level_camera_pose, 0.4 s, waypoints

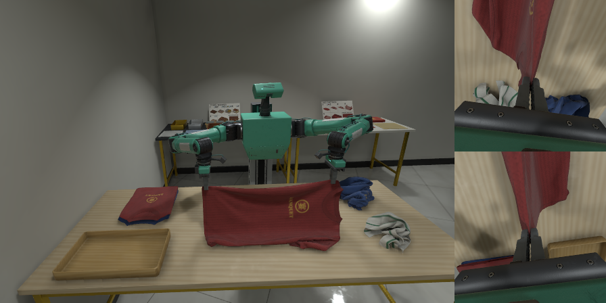R -120 558 1028, 0 100 0, 2 0 -100, 4. L 491 556 1048, 0 100 0, -3 0 100, 4. Base. Camera 797, -1 35 94, 100 3 0
R470640507500600500502500400004 L623639512500600500497500600004 B500500500

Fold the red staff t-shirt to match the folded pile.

R470628497501600500503500400000 L623627501501600499497501600006
